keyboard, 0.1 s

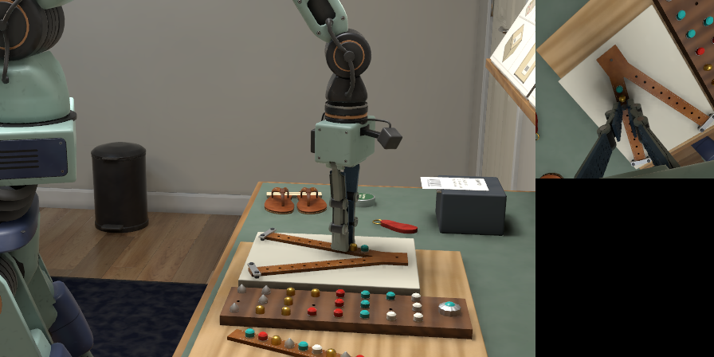R 117 440 1247, 0 100 0, -47 0 -88, 13. Base. Camera 498, 0 27 96, 100 0 0

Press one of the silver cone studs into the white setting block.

> z9
